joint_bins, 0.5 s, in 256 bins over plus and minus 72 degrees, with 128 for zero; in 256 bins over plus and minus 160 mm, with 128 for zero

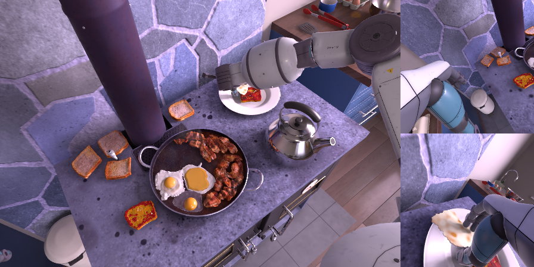R joints 147 31 -141 85 69 -77 121, 896 -387 36, 9 -20 -97, 40 -89 22, 53, tips 21 20 153, 34 93 155, 9 93 154. L joints 44 84 31 123 89 -98 30, 514 482 334, 0 0 -100, -100 0 0, 119, tips 21 14 152, 30 -130 154, 6 -130 154. Torso joints 367. Base. Camera 268 185 839, 52 -28 -80, -56 -82 -7

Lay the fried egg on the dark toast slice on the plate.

124 130 136 127 123 119 128 79 128 132 128 128 122 128 128 122 128 128 128 128 128 128 128 128 255 128 128 128 128 128 128 128 128 128 128 128 128 128
